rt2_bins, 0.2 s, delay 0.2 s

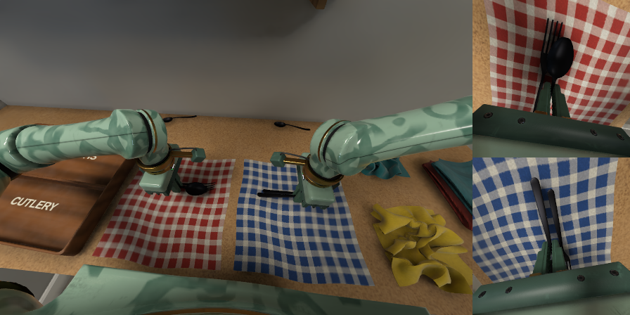R 361 -140 852, 0 1 -100, 100 0 0, 6. L 357 189 851, 0 1 -100, -100 0 0, 6. Base. Head 6 54. Camera 187 7 1251, 58 6 -81, 10 -100 0

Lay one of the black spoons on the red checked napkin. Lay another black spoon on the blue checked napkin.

0 128 128 127 128 128 128 243 129 128 127 128 128 128 243 128 128 128 128 128
